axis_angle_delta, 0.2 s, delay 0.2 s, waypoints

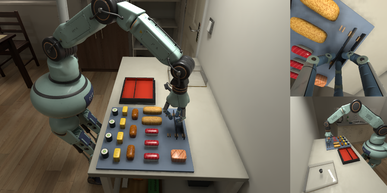R 542 -252 67, -1 0 -100, 100 0 -1, 20, tips 0 -18 147, 16 9 147, -16 9 147. Base. Camera 424 -834 641, -2 79 -62, 100 3 0

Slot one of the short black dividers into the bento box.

position: 0.8 -1.0 -1.1; rotation: -0.76 -0.65 -0.03 0.5; gripper: 2.0; thumb: 0.0 0.0 0.0; index: 0.0 0.0 0.0; middle: 0.0 0.0 0.0
base: 0.0 0.0 0.0
